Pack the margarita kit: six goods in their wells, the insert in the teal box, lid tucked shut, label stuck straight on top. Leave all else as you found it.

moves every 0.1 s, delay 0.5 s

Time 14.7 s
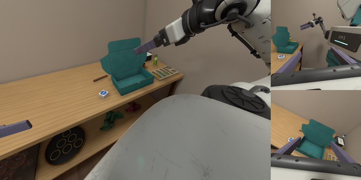C543 R509532356444550566567481572128e611537301 L437552262590507544544470415128e404587175 E448543

hold
R500498500 L500498500
R500492500e500492500 L500492500e500492500
R500484500e500483499 L500484500e500483500
R500478500e500478501 L500478500e500478500
R500474500e499477503 L500474500e499477501
R500475500e499478502 L500475500e499478501
R500479500e500479501 L500478500e499479500
R500481500e500481500 L500481500e500480500
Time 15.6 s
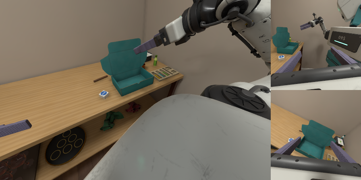C543 R509531356444550566567481572128e611538301 L437551262590507544544470415128e404588175 E448543

R500481500e500481499 L500481500e501481500
R500480500e500480500 L500480500e500480500
R500482500e501480498 L500482500e501481499
R499488500e502483495 L500489500e502484498
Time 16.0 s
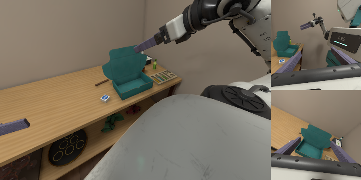C543 R509530356444550566567481572128e611537302 L437550262590507544544470415128e403587175 E448543

hold
hold
hold
hold
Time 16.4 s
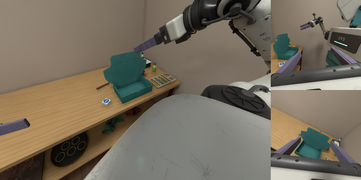C543 R509530356444550566567481572128e611537302 L437550262590507544544470415128e403587175 E448543

hold
R477495500501497496500 L500499477488499494500
R455492501502493492500 L500499455476498488500
R448498499502491491500 L498500450473498487500
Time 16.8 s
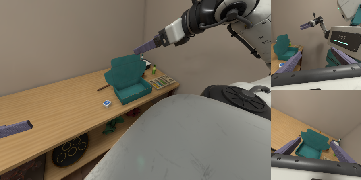C543 R509532356444550566567481572128e611536300 L437552262590507544544470415128e404587174 E448543

R454505498502491492500 L500500452474499487500
R458511497503491492500 L501500453475499487500
R454521495504489490500e434525548 L500500452474499487500
R451532492504487489500e442521532 L500500455476499488500
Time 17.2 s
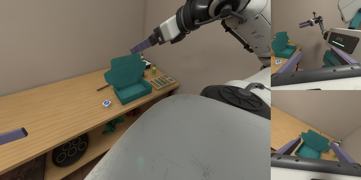C543 R502531356444552564564478574128e608534306 L437552255589507544543457421128e403586170 E448543

R455541489504486489500e460518518 L501499473486500493500
R461546488504486490500
R463550487502486491500 L500500500
R465551485500486491500
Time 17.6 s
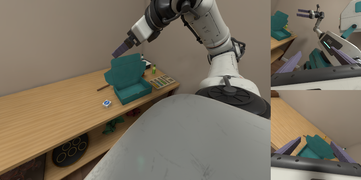C543 R482534355442557558549467581128e583535336 L437552234589507545533422447128e406579145 E448543

R469551481499488492500
R472550477498490493500
R475550474500492494500
R478548473503493494500
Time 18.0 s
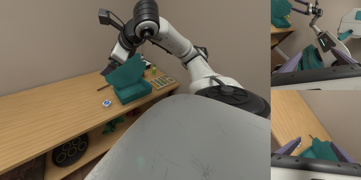C543 R463553351441564549525456586128e563544346 L437551225589507544526411462128e410570132 E448543

R481541474504493495500
R485531478503493496500
R492517487
hold
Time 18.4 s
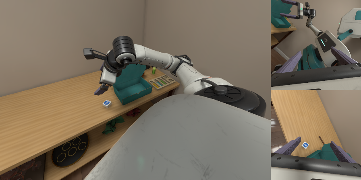C543 R449576342442572538504455589128e552554347 L437552225590507544526411461128e410570132 E448543

hold
hold
hold
B499500498
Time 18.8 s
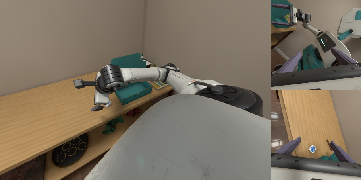C543 R441592331444574536492451587128e540564346 L437552225590507544526411461128e410570132 E448543

B494500489
B485500472
B476501456
R503499500 B471502445
L501499500 B469502440
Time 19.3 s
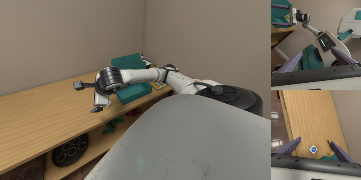C543 R441593331444574536492451587128e540564346 L437552225590507544526411461128e410571132 E448543

R500500500 B470501442
B474501452
B482501467
R498500500 B492500484
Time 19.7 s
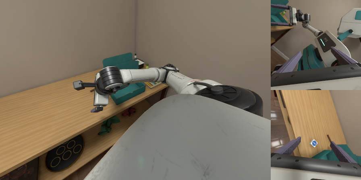C543 R441593331444574536492451587128e540564346 L437552225590507544526411461128e410571132 E448543

R497501500 B503500492
B512500486
L499501500 B520500472
B527499458
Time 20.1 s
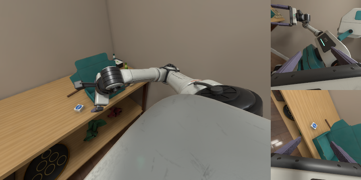C543 R441592331443574536492451587128e540564346 L437551225590507543526411461128e409571132 E448543

L500500502 B533498447
R500501501 B539498439
R501500501 B543498433
B546497429
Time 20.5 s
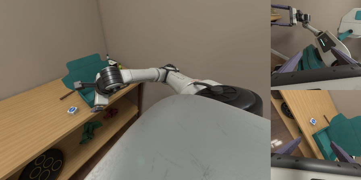C542 R441592331444574536492451587128e540564346 L437551225590507544526412461128e410571133 E448543

B546496427
R500501501 B545496428
B543497432
B540498438
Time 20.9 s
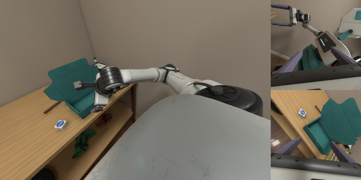C542 R441592331444574536492451587128e540564346 L437551225590507544526411461128e410571133 E448543

B535499446
B528499456
B520499468
B512499480
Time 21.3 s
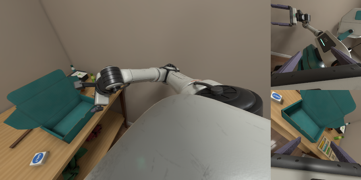C543 R442592331444574536492451587128e540564346 L437552225590507543526411461128e410571132 E448543

R500499499
R499499498 L500500498
hold
hold
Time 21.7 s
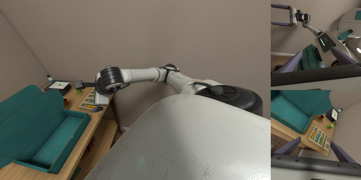C543 R442593331444574536492451587128e541564345 L437552225590507543525411461128e410571132 E448543

hold
hold
hold
E503500
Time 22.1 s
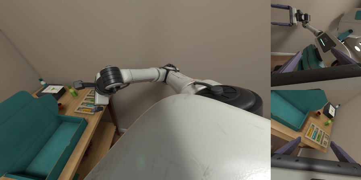C543 R441593331444574536492451587128e540564346 L437552225590507543526411461128e410571132 E448543

E520503
E550508
E584513
E611517
E625519
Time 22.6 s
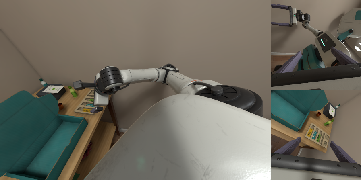C543 R441592331444574536492451587128e539565346 L437552225590507544526411461128e410571132 E448543

E623519
E604516
E572511
hold
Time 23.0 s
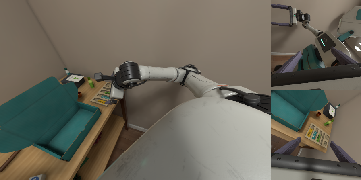C545 R467592342454574549513451586128e566564333 L438551240598507521516411456128e390570156 E462545

hold
hold
hold
hold
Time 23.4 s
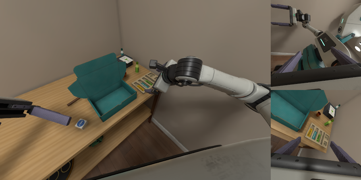C549 R527590343484574565553451569128e609562287 L451549268595507471492411454128e368568219 E491549

hold
hold
R502511516488499502485
R503521532477499504460
R501523538474502507460
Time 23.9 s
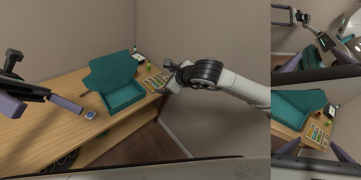C550 R537590340489574566559451564128e613562277 L455549273592507462488411455128e368568231 E496550

R499520537475505507460
R499517535478507504460
R498515533481509499460
R500516528483512494460
R502516524485513491460
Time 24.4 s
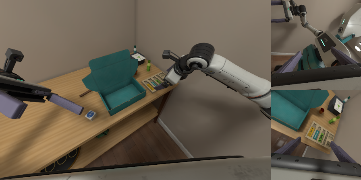C550 R538596349486587548561469573118e610561280 L455549273592507462488411455128e368568231 E496550

R503520517488513492460
R503525510490513493480
R503520505494509495500
R501507502498504498500
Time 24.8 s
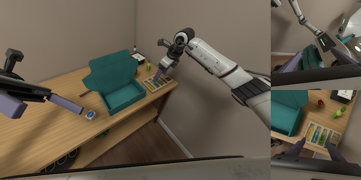C550 R537603365487597518570496571082e594558294 L455549273592507462488411455128e368568231 E496550

hold
hold
R500511500501500499500
R500520500
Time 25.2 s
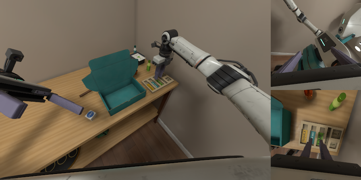C550 R538613371499600500582501557030e573553303 L455549273592507462488411455128e368568231 E496550

R499522500
R499520500
R500518500
R501515500
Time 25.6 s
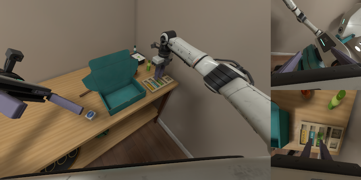C550 R538614371500600500584500555030e570552304 L455549273592507462488411455128e368568231 E496550

R500509500
hold
hold
R500500500501500500478
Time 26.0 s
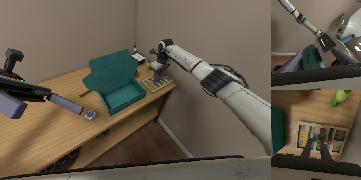C550 R538623371501600500584500555030e569556303 L455549273592507462488411455128e368568231 E496550

hold
hold
hold
hold
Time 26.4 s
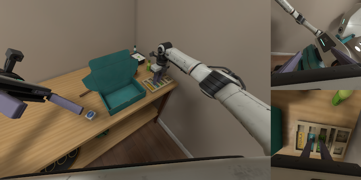C550 R538627371501600500583499555030e569558302 L455549273592507462488411455128e368568231 E496550

hold
hold
R500500500500500500496
hold
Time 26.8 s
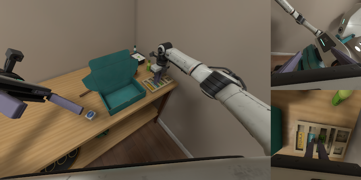C550 R538627371501600501583499555011e570558302 L455549273592507462488411455128e368568231 E496550

hold
R500485500
R500471500500499500500
R499465499500494501500
R496466497501488502500
R490467493504479504500
R485469487507469506500
R486476477510465506500e535510487
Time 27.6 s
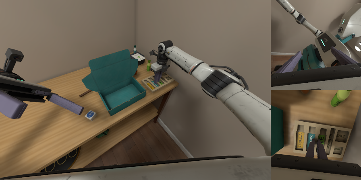C550 R538622371501600501583499555011e570557302 L455549273592507462488411455128e368568231 E496550

R489484469511464505500
R494491462510463502500
R496497457509463499500
R497502456509463497500
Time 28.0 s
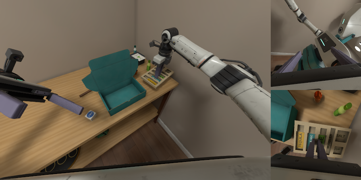C550 R535607369495600506567499575011e576553302 L455549273592507462488411455128e368568231 E496550

R498504457508463495500
R495504462507463493500
R491505467506463492500
R486504474505463491500
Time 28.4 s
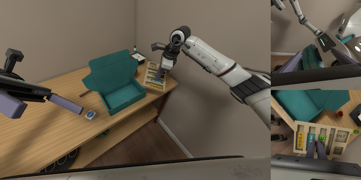C550 R531601354484597517517486598011e592557295 L455549273592507462488411455128e368568231 E496550

R481502482504463491500
R476501489503463491500
R471500495502463490500
R466498502501464490500
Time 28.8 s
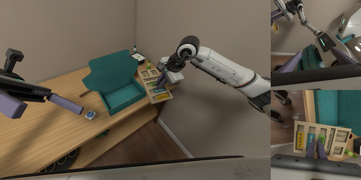C550 R529602336482596520460474588011e604558288 L455549273592507462488411455128e368568231 E496550

R463497507501464491500
R460497511500463492500
R457497514499462492500
R454497517497463493500
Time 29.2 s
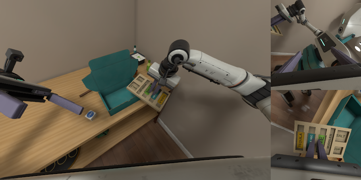C550 R520603329485598516416479550011e599557291 L455549273592507462488411455128e368568231 E496550

R453498520497465494500
R458504519497471495500
R467509516498479497500
R482507510499489499500
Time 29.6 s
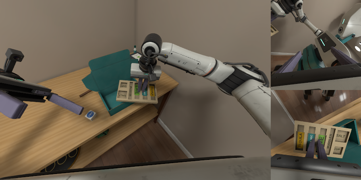C550 R503602333492599509400493495011e580552301 L455549273592507462488411455128e368568231 E496550

hold
R500500501
hold
R500502500
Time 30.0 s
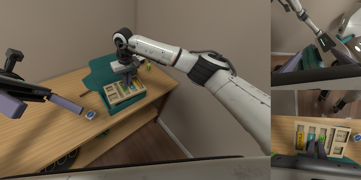C550 R484603340500600500414500449011e553545305 L455549273592507462488411455128e368568231 E496550

R498509503499499500500
R496517505498499501500
R496524503
R499528502
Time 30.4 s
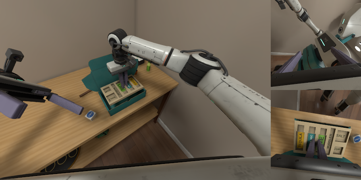C550 R481604342500600500417500444011e546544305 L455549273592507462488411455128e368568231 E496550

R500530500
R500529500
R500524500
R500517500500500500511
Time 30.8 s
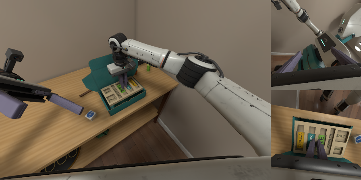C550 R480609343499600498417498444011e544546304 L455549273592507462488411455128e368568231 E496550

R500509500
hold
hold
hold
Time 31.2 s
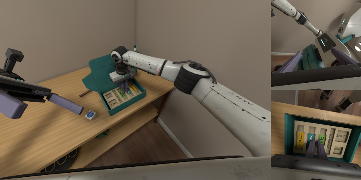C550 R480622344499600498417498444011e543552303 L455549273592507462488411455128e368568231 E496550

hold
R501486500 L488506520506488503500
R505472499499502502500e512493504 L477511542512476506495
R519466496498510506500 L473511552515472507500
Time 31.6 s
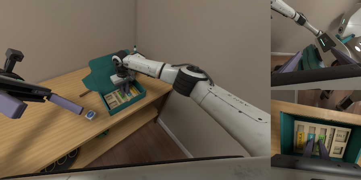C550 R480626344499600499418499443022e542554302 L455549273592507462488411455128e368568231 E496550

R535467494497518510500 L474510558516473507479
R545468494497521514500 L478509562515477506500
R548470494497522517500 L481509562513481504463
R549473495499523520500 L484511559510488502500
R550475495502522521500 L487513557506494501486
